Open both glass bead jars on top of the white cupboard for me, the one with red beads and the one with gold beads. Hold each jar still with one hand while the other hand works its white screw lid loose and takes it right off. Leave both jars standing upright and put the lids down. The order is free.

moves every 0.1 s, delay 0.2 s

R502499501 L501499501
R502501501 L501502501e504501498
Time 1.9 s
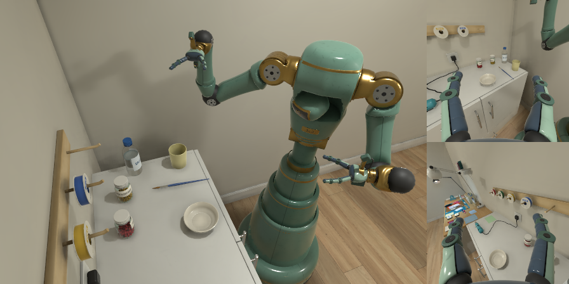C540 R482587432477507403403510524083t500451596i500549597e500644489 L575632377405507530530507595083t500550596i500451597e638668409

R501507500e500508498 L502508500e511505496
R501515500e499516497 L502515500e514511495
R502521500e500522496 L501521500e514516496
R502525500e502526496 L501526500e513518498
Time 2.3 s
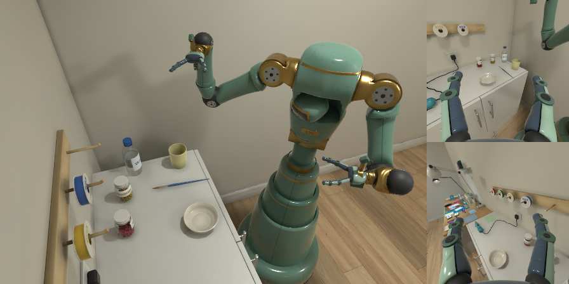C540 R481589432477507403403510524083t500450596i500549597e500645489 L575635377405507530530506595083t500550596i500451597e640669409

R501524501e502525497 L501525501e511518499
R501520501e500521498 L501520501e508518497
R501520501e499520498 L502519501e506518497
R501520501e499521498 L502520501e506518497
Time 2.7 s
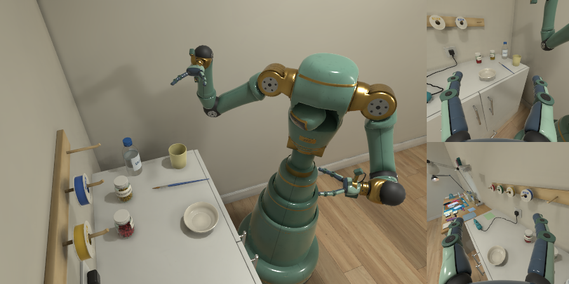C540 R482600432477507403403510524083t500450596i500549597e501656488 L575646377405507530530506595083t500550596i500451597e646677408

R502519501e498520498 L501520501e506518496
R502519501e498520498 L501519500e505518496
R501518501e498519498 L501518500e505517495
R501513501e495515498 L501513501e506516493
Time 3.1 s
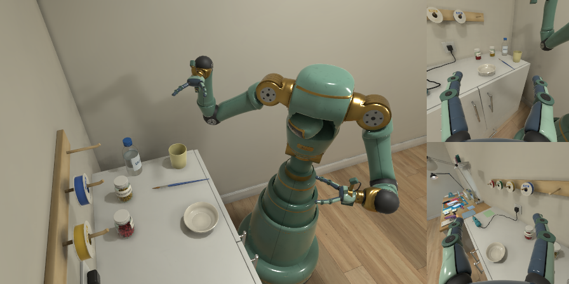C540 R482609432477508403403510524083t500450596i500549597e501666487 L575655377405507530530506595083t500550596i500451597e649685407

R502506501e495508499 L501506501e505509494
L501501501e503502497
R502499502
hold
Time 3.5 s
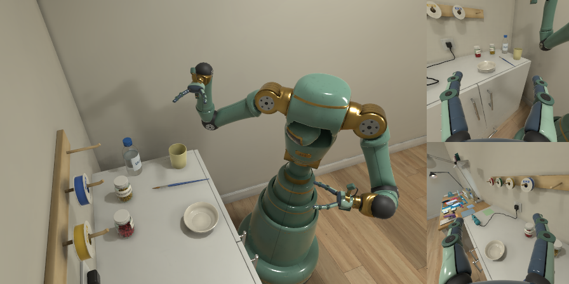C540 R482614432477507403403510524083t500450596i500549597e499672486 L575660377405507530530507595083t500550596i500451597e651691404

hold
hold
R498500500499501500500
R489500501497504499500
R476502502495508496500e502507489
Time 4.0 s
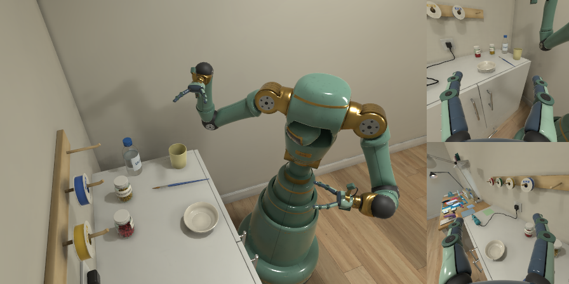C540 R482614432477507403403510524083t500450596i500549597e499672486 L575660377405507530530507595083t500550596i500451597e652691404

R461507502493512494500e504512482
R448516501492517492500e507516477
R439527499493521490500e510517471
R436539493495522488500e511517465
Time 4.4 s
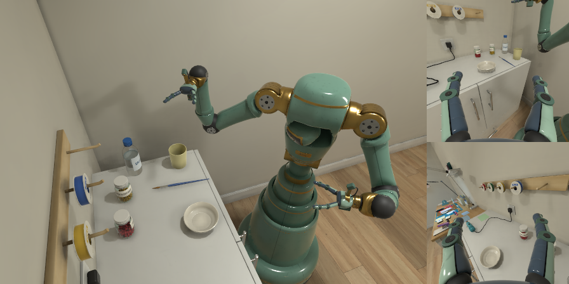C540 R474615432469503405406515531083t500450596i500549597e500675482 L575660377405507530530507595083t500550596i500451597e652691404

R439553484500522487500e513515459
R447563473506520487500e515512454
R461567461512517488500e517507451
R476566450516512490500e518503450
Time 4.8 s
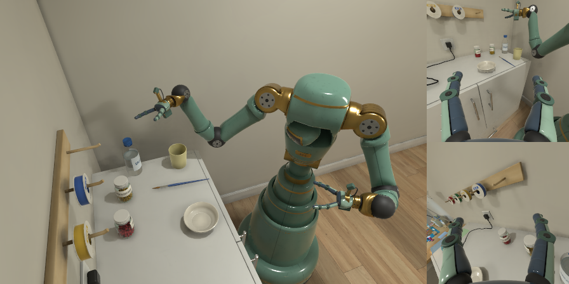C540 R443633429439505421427535559083t500450596i500549597e505682467 L575660377405507530530506595083t500550596i500451597e652691404

R491558443519507493500e519498452
R503547440521503497500e518494455
R511535443521499500500e518491461
R515523450518497502500e515490468
